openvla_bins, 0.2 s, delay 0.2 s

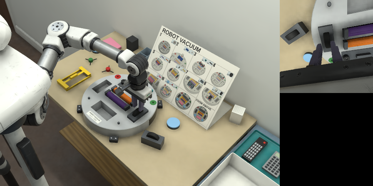R -7 55 1328, 1 70 71, -73 -48 48, 23. Base. Camera 1906, 0 -70 -72

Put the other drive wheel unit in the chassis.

133 135 123 128 101 99 63 128 128 128
